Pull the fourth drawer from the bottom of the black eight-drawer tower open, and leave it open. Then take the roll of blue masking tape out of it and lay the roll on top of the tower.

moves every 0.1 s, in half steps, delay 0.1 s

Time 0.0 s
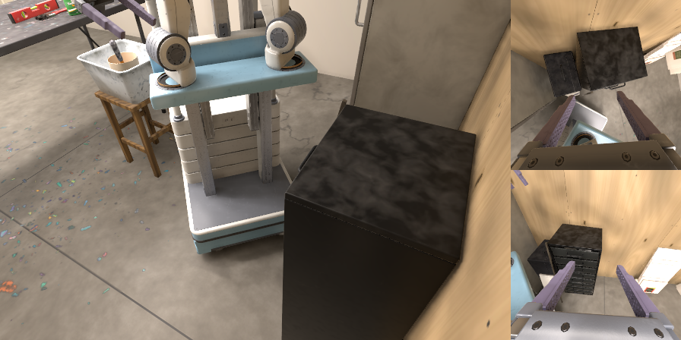C543 R436557423577546456452498413080e444510494 L572547459506593463440474425080e506510515

hold
R504512496498496500500
R513530491496492502494
R526560483494482503500
R539588476489472505496
R549614471485462508500
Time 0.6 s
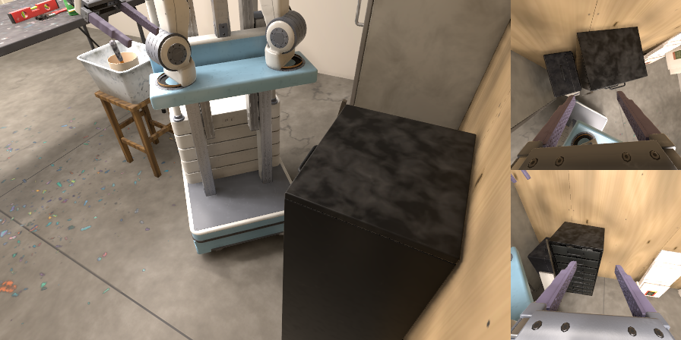C543 R439563421580545460457495410070e442510493 L572547459506593463440474425080e506510515

R560630470483456510496
R564638471481456510500
R566640471479456510496
R565642473477458510500
R567642477477462512495
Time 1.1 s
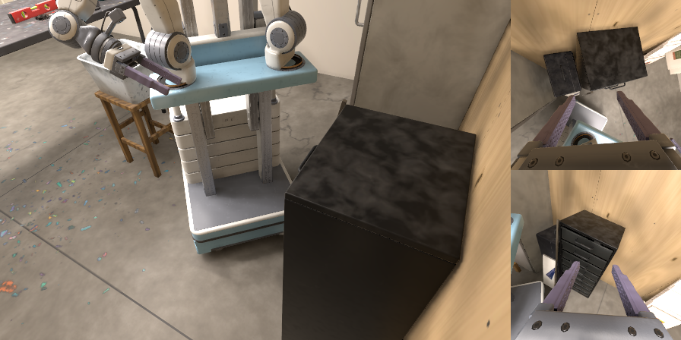C543 R451590415586546480487481403062e426509476 L572547459506593463440474425080e506510515

R567644479477466510500
R568644483477470510496
R568644487475472509500
R569642493475474509496
R572642500473476507500
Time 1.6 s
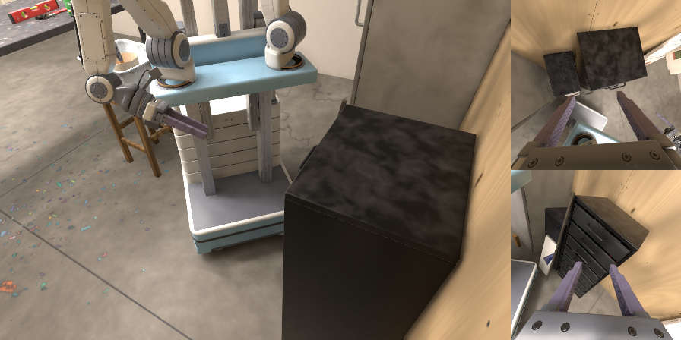C543 R466620411587550493512465407049e419519445 L572547459506593463440474425080e506510515

R574642504473478507495
R575640510469480509500
R577638514467482508496
R577636516463482508500
R576638518461482510495
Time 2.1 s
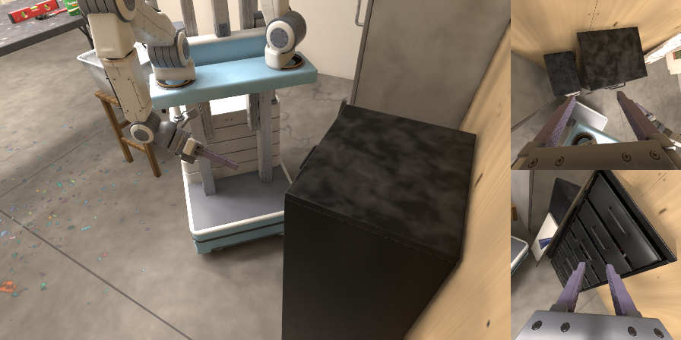C543 R482649412585553495528448420040e426540419 L572547459506593463440474425080e506510515

R576638518457480511500
R574638518452480513496
R572640518448480513500
R571640516446480514496
R569638513450482513500
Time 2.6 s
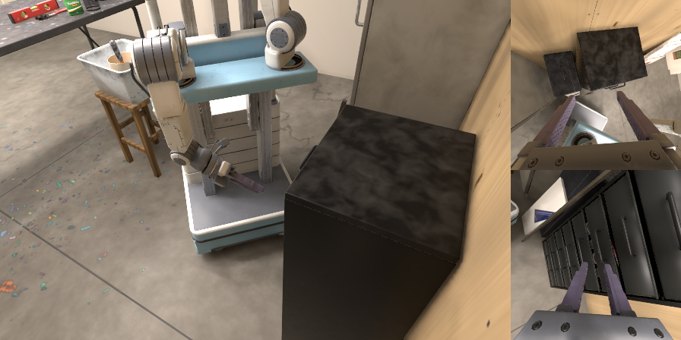C543 R498679415582557490543428445027e447568406 L572547459506593463440474425080e506510515

R565632509457486511500
R556614506469490507500
R544588503479494504500
R528556499
R514530500496498502497
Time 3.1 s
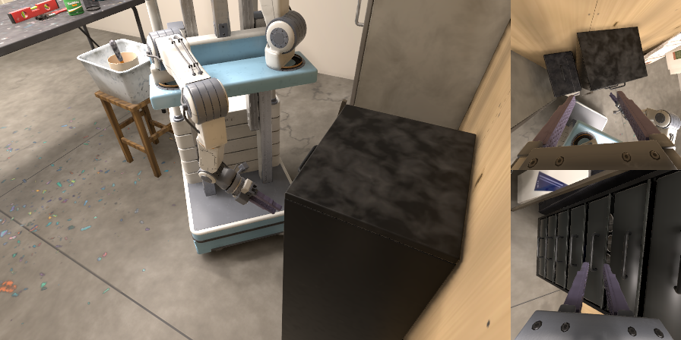C543 R510704417579558482552420469027e469596411 L572547459506593463440474425080e506510515

R506512499500500502497
R502502500500500500500
hold
hold
hold
hold
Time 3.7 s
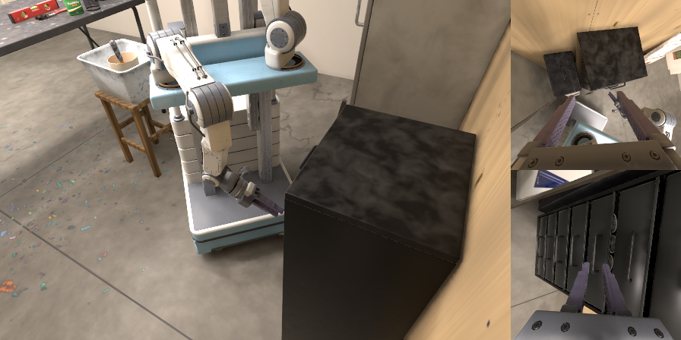C543 R511705417579558482552420470024e470598411 L572547459506593463440474425080e506510515

R498502500
R500510500e500508500 L500508500e500510500
R500524500e500522500 L500524500e500524500
R500542500e500540500 L500544500e500540500
R500558500e500556500 L500558500e498550502
R500564500e500564500 L500564500e496554502
R500560500e500560500 L500560500e498554502
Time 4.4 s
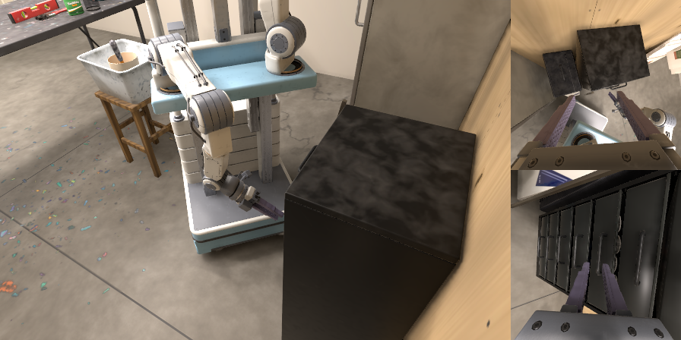C543 R511713417579558482552420470024e470606411 L572554459506593463440474425080e506518515

R500554500e500554500 L500554500e500554500
R500552500e500552500 L500552500e500554500
R500552500e500550500 L500552500e500554500
R500554500e500552500 L500554500e500554500
R500552500e500550500 L498552500e500554500
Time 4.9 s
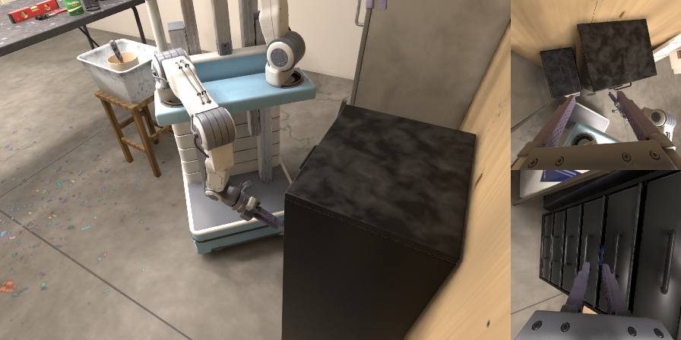C543 R511725417579558482552420470024e470618411 L572566459506593463440474425080e506529515

R500544500e500542500 L498544500e502554498
R500528500 L500526500e504540498
L500512500
hold
hold
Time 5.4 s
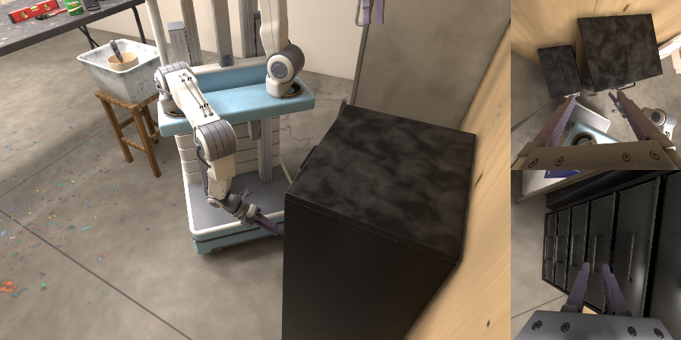C543 R511732417579558482552420470024e470624411 L572573459506593463440474425080e506536515

R513512495
R529528491
R554548486500500502500
R572562482
R581566479
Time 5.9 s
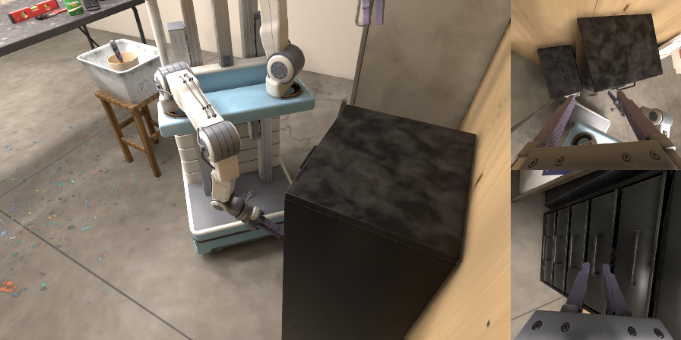C543 R517737415579558482552420470024e475629415 L572573459506593463440474425080e506536515

R577564480
R562550485
R545536491
R527518495
hold
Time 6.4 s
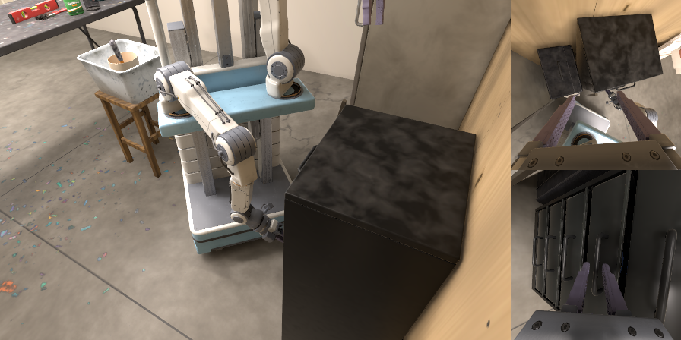C543 R530747412579559482552420470024e481636421 L572573459506593463440474425080e506536515

R504502498
R500502500500500500476
hold
hold
hold
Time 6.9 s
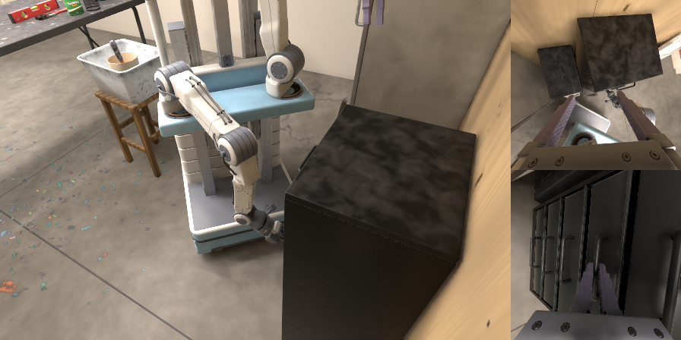C543 R532748411579558482552420470010e482637422 L572573459506593463440474425080e506536515

R496502502
R483502510
R466502518
R440502534
R419502546
R401502558
R391502563
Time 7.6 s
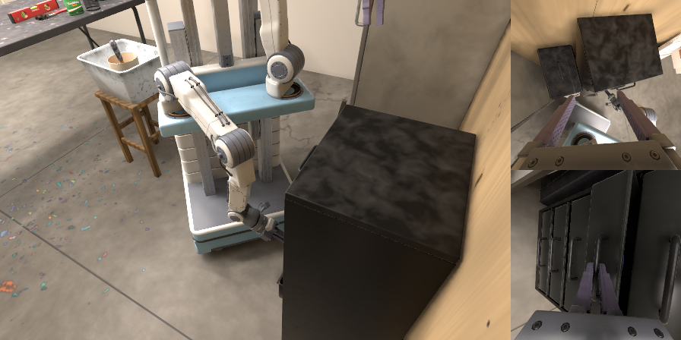C543 R522748417579558482552420470010e478639419 L572573459506593463440474425080e506536515

R384502566
R384502566
R382502566
R384502566
R389502562
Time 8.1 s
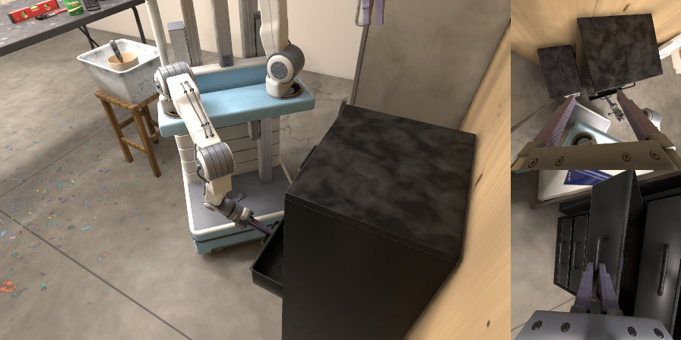C543 R500748430579558482552420471010e459646411 L572573459506593463440474425080e506536515

R397502557
R414502547
R436502537
R459502522
R479502512
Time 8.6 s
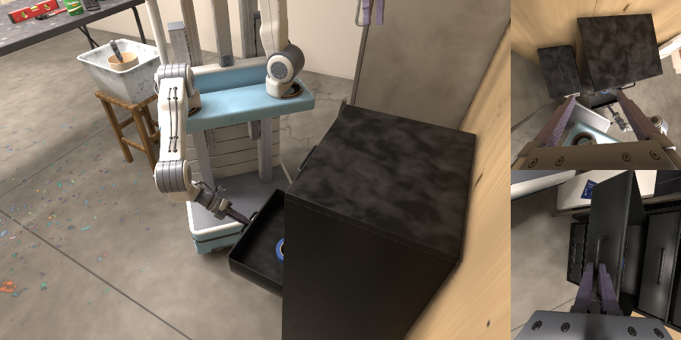C543 R482748440579558482552420471010e431652408 L572573459506593463440474425080e506536515

hold
hold
hold
R500500500500500500500
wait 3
R500500500500500500515
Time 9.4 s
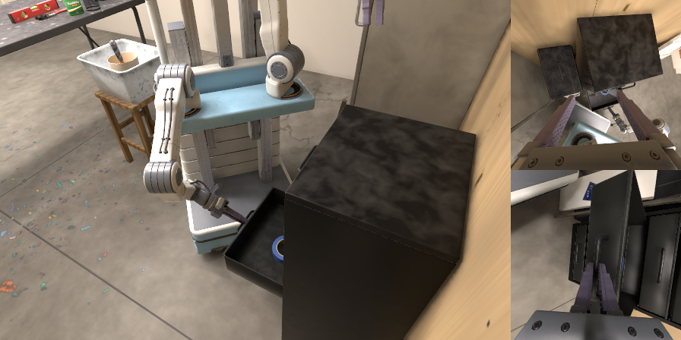C543 R481748441579558482552420471010e429652409 L572573459506593463440474425080e506536515

hold
hold
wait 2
R490494503500502500500
R479486506502502502500
R461468506504502500500
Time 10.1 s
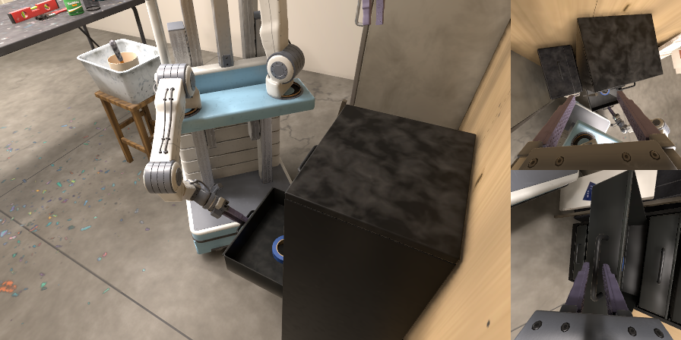C543 R480748441579558482552420470025e426652409 L572573459506593463440474425080e506536515

R451446505508502501505
R453424489524508501500
R469410472544514503500
R497414453560522502500
R526424442564526503505
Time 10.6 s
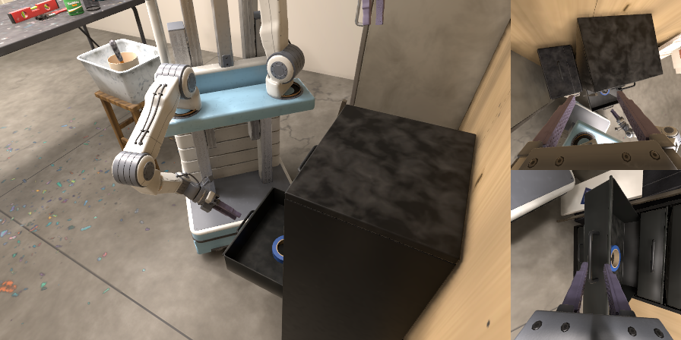C543 R472736440578561486551425459030e411639406 L572573459506593463440474425080e506536515

R555442434563532499500
R578458426559538496504
R587484419557544492500
R588508415555550490503
R580532414557552490500
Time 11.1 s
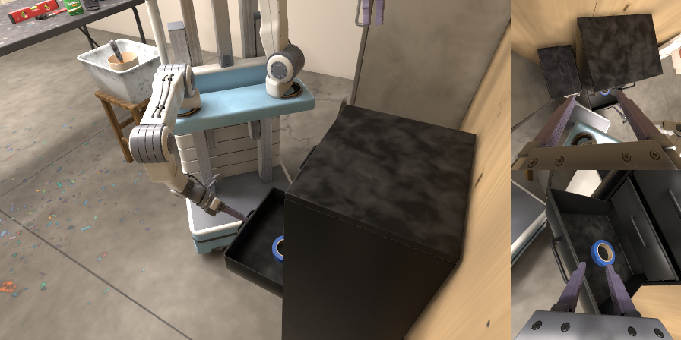C543 R484725424577564496533454417042e439616402 L572573459506593463440474425080e506536515

R569546419557554492503
R568550427557552496500
R571548437552548500500
R567540453542536503500
R558532468528524503500
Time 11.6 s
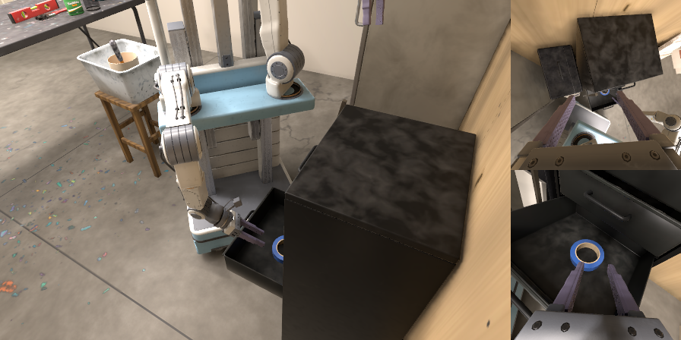C543 R498733410578563493501487401045e451621404 L572573459506593463440474425080e506536515

R538520482
R521510492506506501500
hold
hold
hold
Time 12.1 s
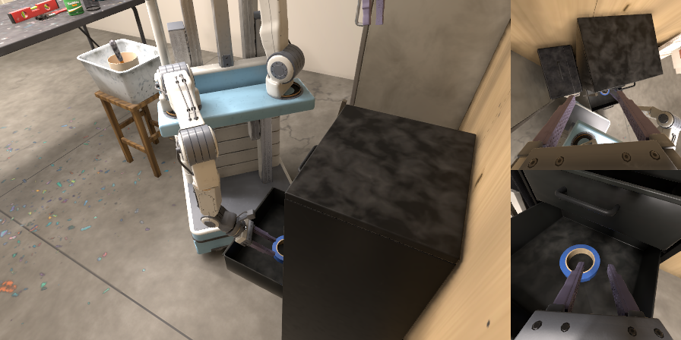C543 R506738405576564493490500400045e459623406 L572573459506593463440474425080e506536515

R510514499
R523530496
R541554494
R553572492
R559576492
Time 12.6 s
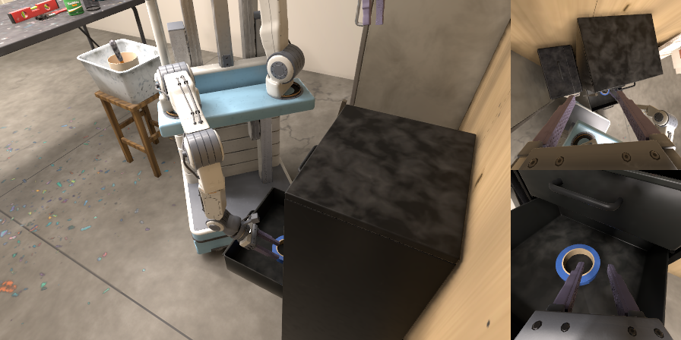C543 R512745404576565493491500400045e463631409 L572573459506593463440474425080e506536515

R557570494
R545556497
R534540498
R520524498
hold
